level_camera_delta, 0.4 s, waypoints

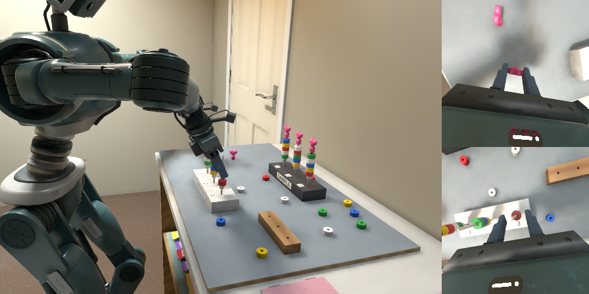R 8 338 828, 40 90 13, 30 0 -95, 40. L -50 389 1185, 35 93 -9, -24 0 -97, 30. Base. Camera 460, 1 31 95, 100 -2 0

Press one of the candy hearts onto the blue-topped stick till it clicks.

R509424479 L501438421500475500490 B500500500
